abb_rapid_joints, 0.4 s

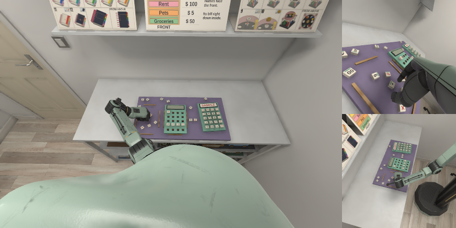R joints -55 29 60 -40 -105 109, 498 359 909, 5 -8 -100, 52 -85 9, 20, tips 20 29 148, 20 84 150, 8 52 89, -14 48 79. Torso joints 788. Base. Camera 95 22 1754, 50 16 -85, 31 -95 0
MoveAbsJ [-55.3,29.2,60.3,-39.8,-105.3,108.9], vmax, fine, tool0;
g_MoveTo 20.2;
Set_thumb [19.8,28.8,148.4];
Set_index [20.3,83.7,149.7];
Set_middle [7.9,52.5,89.2];
Set_ring [-13.5,48.2,79.5];
Set_torso [788.2];
Set_base [0.0,0.0,0.0];

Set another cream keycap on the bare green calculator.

MoveAbsJ [-53.8,29.9,57.8,-39.4,-103.2,108.6], vmax, fine, tool0;
g_MoveTo 20.3;
Set_thumb [20.1,28.7,148.4];
Set_index [20.2,83.3,149.7];
Set_middle [7.8,52.5,89.4];
Set_ring [-13.6,48.4,78.8];
